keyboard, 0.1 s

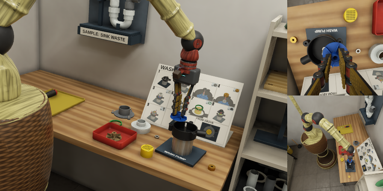R 198 481 1139, -1 100 0, -84 -1 54, 18. Base. Camera 666, 4 36 93, 99 -11 0

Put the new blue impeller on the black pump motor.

> d8 s5 x3
